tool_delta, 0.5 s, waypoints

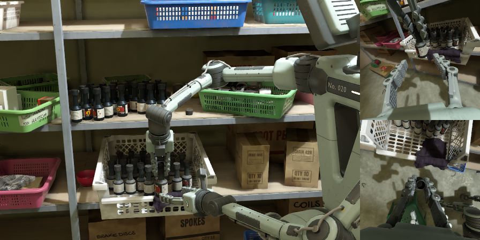R -72 571 1407, -2 89 45, 100 0 4, 20. L -26 619 1322, -54 23 81, 83 0 55, 72. Camera 808, 0 27 96, 100 2 0

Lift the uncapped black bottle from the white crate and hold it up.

R477507491497500506497 L501500500500500500500
